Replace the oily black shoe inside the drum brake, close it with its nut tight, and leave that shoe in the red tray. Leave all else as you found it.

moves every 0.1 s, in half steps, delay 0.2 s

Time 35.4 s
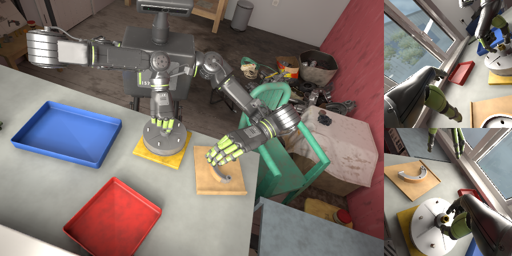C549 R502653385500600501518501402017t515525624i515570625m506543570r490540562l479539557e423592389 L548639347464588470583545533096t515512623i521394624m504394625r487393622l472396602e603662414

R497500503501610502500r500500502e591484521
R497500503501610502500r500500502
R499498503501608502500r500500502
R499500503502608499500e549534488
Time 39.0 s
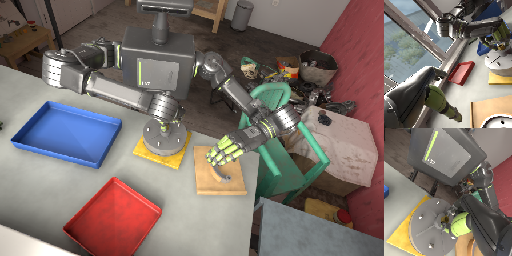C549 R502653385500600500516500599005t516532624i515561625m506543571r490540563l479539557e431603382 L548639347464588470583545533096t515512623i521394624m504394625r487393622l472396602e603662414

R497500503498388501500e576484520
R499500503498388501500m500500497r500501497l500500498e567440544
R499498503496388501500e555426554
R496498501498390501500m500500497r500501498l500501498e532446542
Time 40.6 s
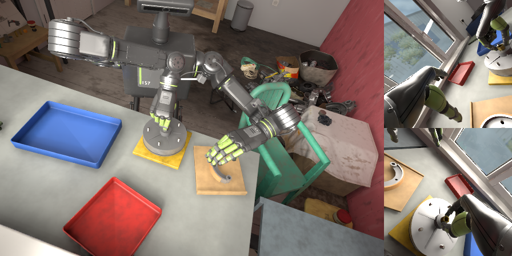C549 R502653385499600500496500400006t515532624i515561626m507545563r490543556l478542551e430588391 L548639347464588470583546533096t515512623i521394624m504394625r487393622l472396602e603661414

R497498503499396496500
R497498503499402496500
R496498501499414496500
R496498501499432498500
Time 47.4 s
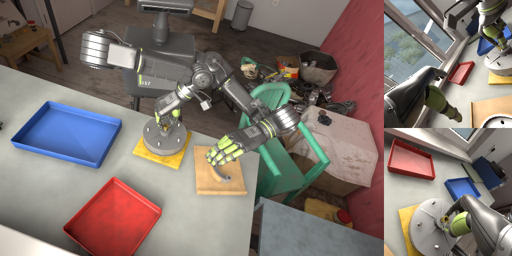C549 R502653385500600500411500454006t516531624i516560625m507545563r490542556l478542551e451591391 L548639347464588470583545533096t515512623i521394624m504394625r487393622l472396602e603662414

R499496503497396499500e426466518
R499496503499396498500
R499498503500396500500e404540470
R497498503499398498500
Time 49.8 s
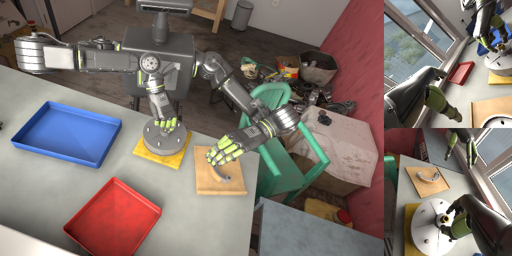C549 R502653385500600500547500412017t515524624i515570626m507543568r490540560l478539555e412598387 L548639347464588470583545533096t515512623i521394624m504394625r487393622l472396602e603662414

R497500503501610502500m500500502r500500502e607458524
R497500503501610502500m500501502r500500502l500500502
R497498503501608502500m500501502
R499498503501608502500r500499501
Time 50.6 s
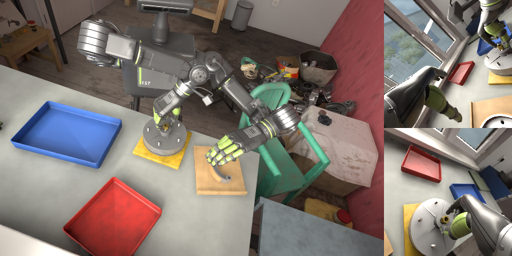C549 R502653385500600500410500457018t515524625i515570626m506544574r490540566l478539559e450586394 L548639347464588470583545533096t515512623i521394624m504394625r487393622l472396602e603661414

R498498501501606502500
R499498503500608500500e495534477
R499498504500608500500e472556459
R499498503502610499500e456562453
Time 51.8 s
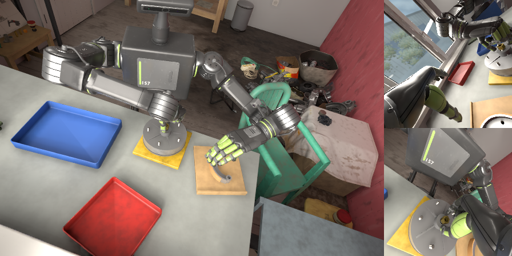C549 R502653386499600500538500593018t515524625i515570626m506544574r490540566l478539559e429601383 L548639347464588470583545533096t515512623i521394624m504394625r487393622l472396602e603661414

R499498503499552498500
hold
hold
R496498501498502501500t500504500i500495500
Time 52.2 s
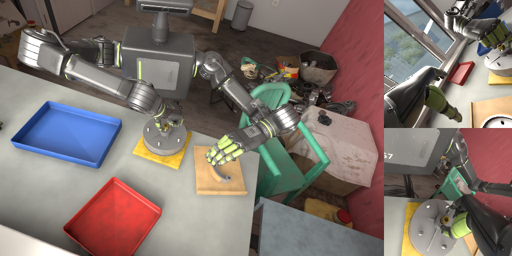C549 R502653386500600501578500563018t515524625i515570626m506544574r490540566l478539559e415595388 L548639347464588470583545533096t515512623i521394624m504394625r487393622l472396602e603661414

R496498501t500505500i500493500
Rt500505500i500493500 L497496503
Rt500505500i500493500
Rt500504500i501493500
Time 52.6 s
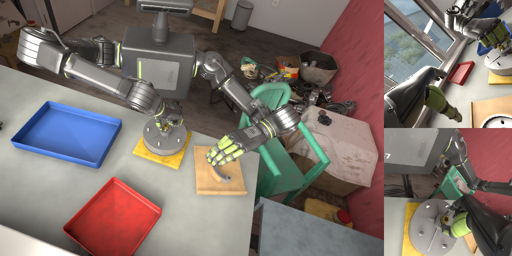C549 R502653385500600500578500562011t515528625i515565626m506544574r490540566l478539559e415594389 L548639347464588470583545533096t515512623i521394624m504394625r487393622l472396602e603661414

R499498503500494500500t500504500i500498499
R497500503500476500500t500503499i501494498
R496500501500454500500t501509497i502489496m500500498r500500498l501500499
R499500503500426500500t501513496i503484495m500500497r500500497l501500497
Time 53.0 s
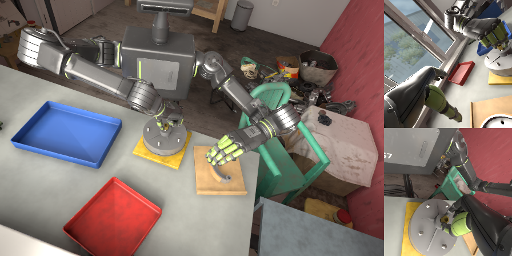C549 R502652386500600500576500565007t515531625i515562626m506544574r490540566l478539559e415594389 L548639347464588470583545533096t515512623i521394624m504394625r487393622l472396602e603661414

R499500503500404500500t501514495i503483494m500500497e582532474
R497498503500394500500t501513496m500500497r500500497l501500497
R497498503498394501500m500500497r500500497
R497498503498394501500t501514496m500500497l501501498
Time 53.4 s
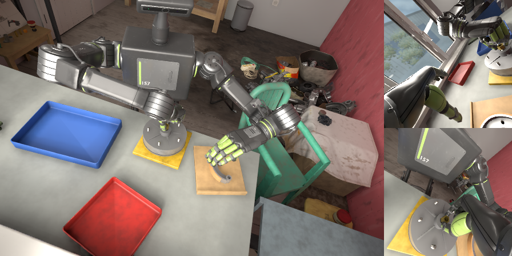C549 R502653385500600500527500596005t516532624i516561626m507544571r490540563l479539557e426600383 L548639347464588470583545533096t515512623i521394624m504394625r487393622l472396602e603662414

R497498503500392500500m500500497r500500497l500500498
R497498503500392500500e574492516
R496498501497392499500i502485495m500500497r500501497l500500498e565448540
R496498501496394499500e553428552
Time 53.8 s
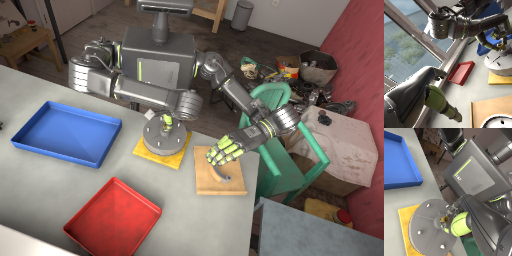C549 R502652386500600501451499587006t516531624i516560625m507544567r490540560l479540554e444605382 L548639347464588470583545533096t515512623i521394624m504394625r487393622l472396602e603662414

R496498501498392501500m500500497l500501498e538442547
R496498501500392500500
R496498501500392500500m500501498r500501499l500501499e497480511
R498498501499394498500
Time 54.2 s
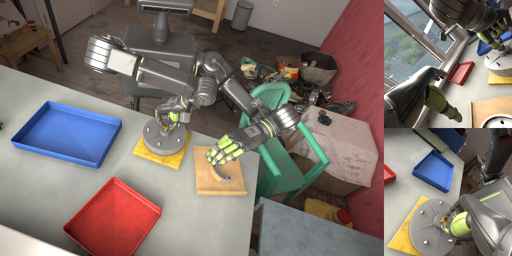C549 R502652385500600500403500526006t516531624i516560626m507544564r490541557l479540552e455594390 L548639347464588470583545533096t515512623i521394624m504394625r487393622l472396602e603661414

R498496501499392498500
R499498503499392498500r499501499l500501499
R499498503497394499500e449488498
R499496503497394499500e435466515
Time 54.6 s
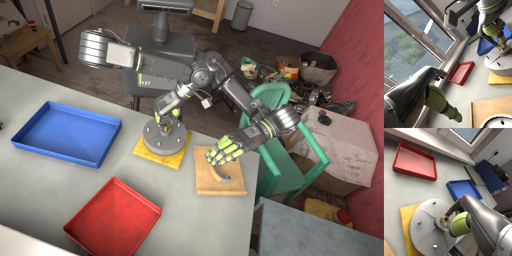C549 R502652385500600501414501449006t516531624i516560626m507545563r490541557l478541551e451591391 L548639347464588470583545533096t515512623i521394624m504394625r487393622l472396602e603661414

R499496503500394500500e423474510
R499496503500392500500
R499496503499394498500
R497496503499394498500e396544479
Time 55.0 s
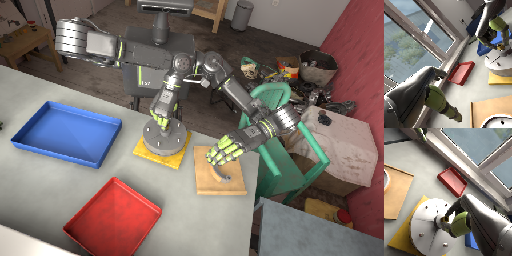C549 R502652385499600500476500403006t516531624i515560626m507545563r490542556l478542551e437586392 L548639347464588470583545533096t515512623i521394624m504394625r487393622l472396602e603662414

R497496503499398498500
R499496503499414498500
R498496501501438497500
R496494501502468499500
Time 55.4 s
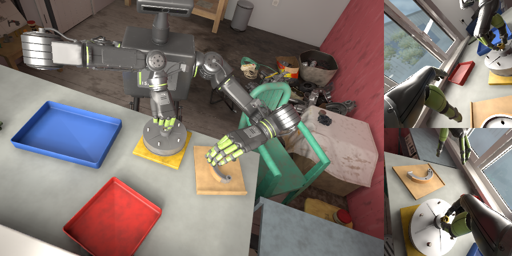C549 R502652385500600499549500413006t516532624i516560626m507545563r490542556l478542551e417595388 L548639347464588470583545533096t515512623i521394624m504394625r487393622l472396602e603662414

R498490501502490499500
R501486502
R499482503
R496478501
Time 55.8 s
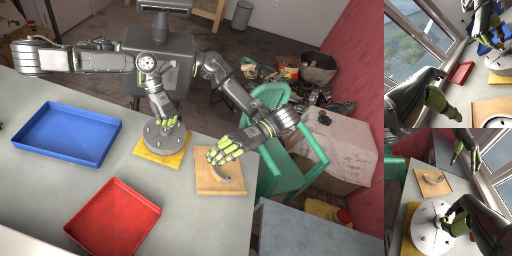C549 R502651385500600500567500426006t516532624i516560626m507545563r490542556l478542551e410601387 L548639347464588470583545533096t515512623i521394624m504394625r487393622l472396602e603662414

R496476501
R498482501
R498488501
hold
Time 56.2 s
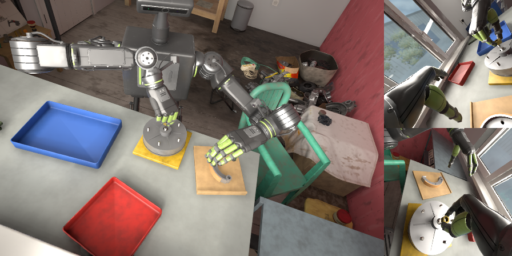C549 R502646385500600500566500425006t516532624i516560626m507545563r490542556l478542551e409599388 L548639347464588470583545533096t515512623i521394624m504394625r487393622l472396602e603662414

R499496503
hold
hold
R487500492500502500500
R472504479500506500500
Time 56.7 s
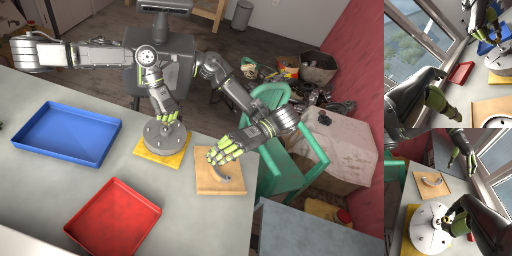C549 R502646385500600500566500425006t516532624i516560626m507545563r490542556l478542551e409599388 L548639347464588470583545533096t515512623i521394624m504394625r487393622l472396602e603662414

R453508465500510500500
R438510451500512500500e442520515
R428512441500514500500
R428514439500516500500
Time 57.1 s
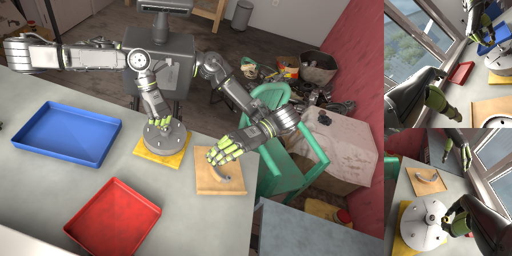C549 R495647379500600500562501422006t516532624i516560626m507545563r490542556l478542551e404601389 L548639347464588470583545533096t515512623i521394624m504394625r487393622l472396602e603662414

R429528443500516500500
R435540447498514501500
R440552452498510501500
R449562458498508501500
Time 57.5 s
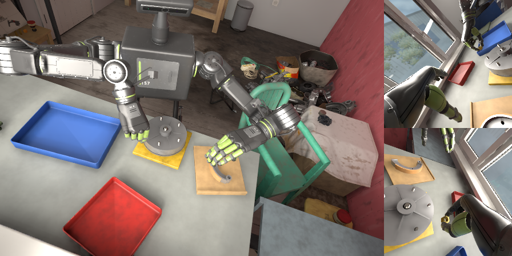C549 R480652366500600501553501415006t516532624i516560626m507545563r490542556l478542551e391607393 L548639347464588470583545533096t515512623i521394624m504394625r487393622l472396602e603662414

R461566471500508500500
R473564481500506500500e485528505
R487558492498506501500
R496552499
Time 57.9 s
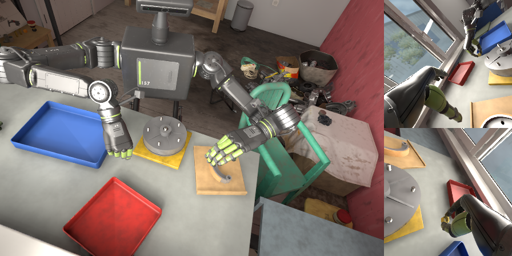C549 R470665358500600501548501412006t515532624i516560626m507545563r490542556l478542551e383617395 L548639347464588470583545533096t515512623i521394624m504394625r487393622l472396602e603662414

R499542503
R499530503
R498518501
R498508501
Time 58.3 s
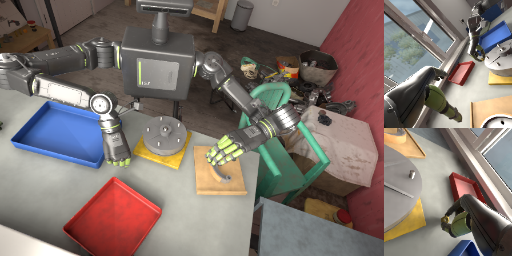C549 R469676357500600500546500411006t515532624i516560626m507545563r490542556l478542551e382622395 L548639347464588470583545533096t515512623i521394624m504394625r487393622l472396602e603662414

R498502501500502500500
R499500503
hold
hold
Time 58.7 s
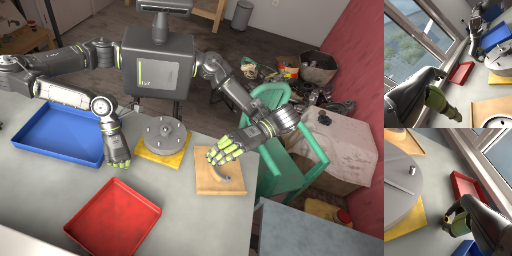C549 R469678357500600500545500411006t515532624i516560626m507545563r490542556l478542551e382623394 L548639347464588470583545533096t515512623i521394624m504394625r487393622l472396602e603662414

Rt500507498i501492498
Rt501500500i500500501
Rt500498500i500502500
Rt500496500i499504500
Rt500492500i500511499m500500502r500499502l500499501
Rt500491500i500512499m500501504r500498506l501497503
Rt500496500i500512499m500500505r500499505l500499504
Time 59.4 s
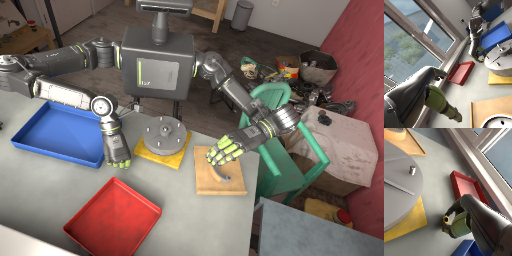C549 R469678357500600500545500411011t515528624i515562626m507545563r490542556l478542551e382623394 L548639347464588470583545533096t515512623i521394624m504394625r487393622l472396602e603662414

Rm499500506l501499503
R501492502500498500500t499502500i499504500m499499505r500500502l501499506
R501480502498496501500t500506499i500498500m500498506r500500505l501499505
R501462502497492503500t501511498i501490499m500499501r500500502l501500502
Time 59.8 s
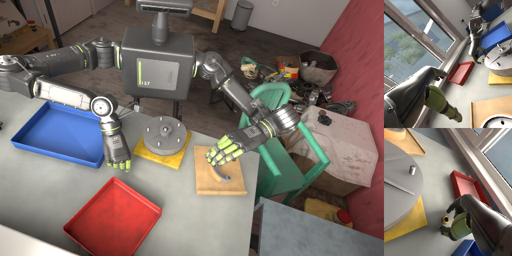C549 R469678357500600500546500411023t515522625i515575625m506545569r490541561l478540555e382623394 L548639347464588470583545533096t515512623i521394624m504394625r487393622l472396602e603662414

R501444502496486506500t501515497i501485498m500500497r500501498l501501498
R507432508494482508500t500497501i500502501m500500501r500500502l500500501
R516430516493478511500t499491502i499504502m500500502r500500502
R527434525491474511500m500499503r500500502l500500502
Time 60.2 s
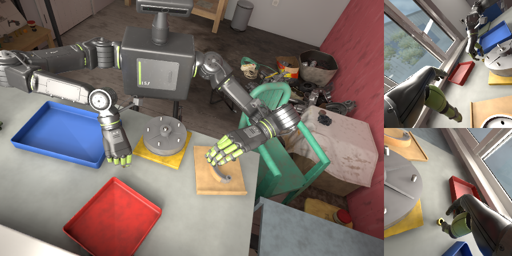C549 R470669357497600498552500415005t516534622i516564624m506544570r490541563l479540557e382620395 L548639347464588470583545533096t515512623i521394624m504394625r487393622l472396602e603662414

R538436534489470512500m500500502r500500501
R545442540487470513500t500499500e535452493
R548452545487468513500
R549464549487468511500
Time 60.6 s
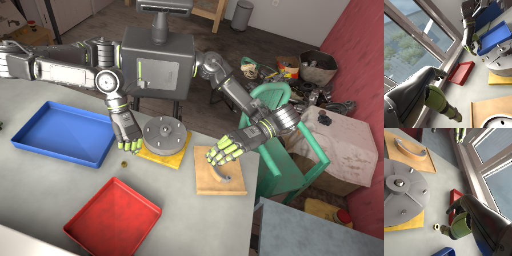C549 R476656363489599489568500427019t515523625i515571626m506543574r490541565l479539559e387612394 L548639347464588470583545533096t515512623i521394624m504394625r487393622l472396602e603662414

R553476552486470509500
R553486554484470509500
R555492554484468509500
R555494554485468507500
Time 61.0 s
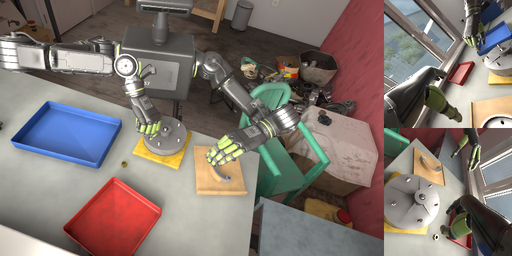C549 R487649372485596476583499444018t515524625i515571626m506543574r490541566l479539559e396603392 L548639347464588470583545533096t515512623i521394624m504394625r487393622l472396602e603662414

R551496553487472506500
R542496545487476506500
R529496533490482503500
R515498520496490501500e519488500
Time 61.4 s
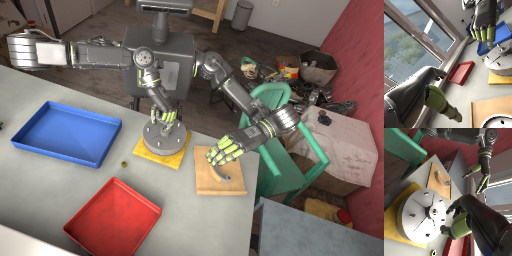C549 R499648383485591462593500464018t515524625i515571626m506543574r490541566l479539559e407598389 L548639347464588470583545533096t515512623i521394624m504394625r487393622l472396602e603662414

Re507492502
hold
R498498501
hold
